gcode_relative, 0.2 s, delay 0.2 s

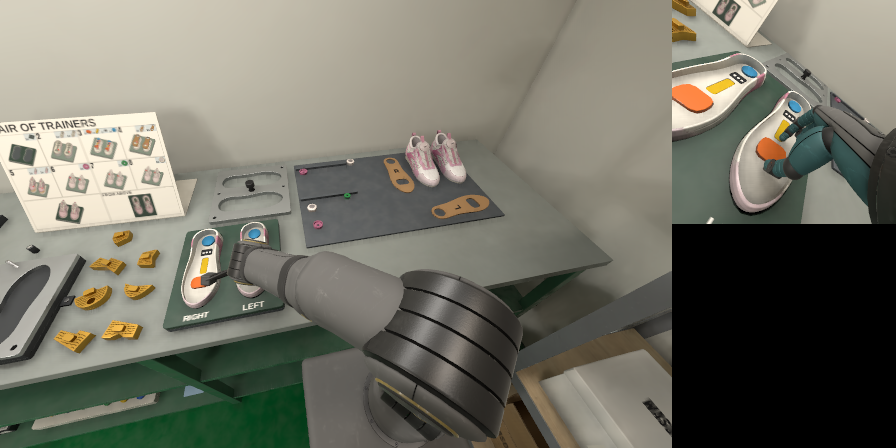R 377 275 865, 2 19 -98, 100 -4 2, 21, tips 13 16 104, 12 62 105, 5 38 54. Base. Head -12 48. Camera 16 143 1391, 65 -14 -74, -21 -98 0

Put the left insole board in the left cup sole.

G91 G1 X-0.3 Y0.2 Z1.5
M100 (middle) 0.0 -0.3 2.4
